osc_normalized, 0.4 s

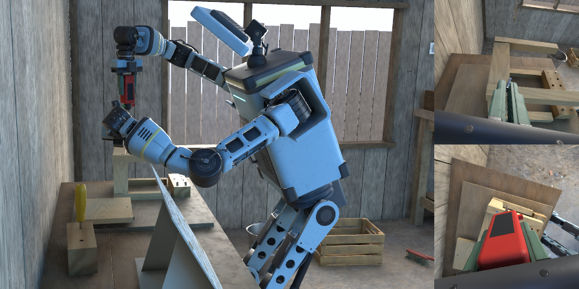R 533 -230 1176, -1 -2 -100, -87 -49 2, 42. L 564 7 1030, -9 -87 -49, -99 15 -8, 5. Base. Camera 626 1808 1405, -21 -96 -21, -98 21 2

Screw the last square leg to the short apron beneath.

[0.000, 0.000, 0.000, 0.000, 0.000, 0.000, 0.46, -0.005, -0.023, 0.070, 0.469, -0.131, 0.025, 1.00, 0.000, 0.000, 0.000]
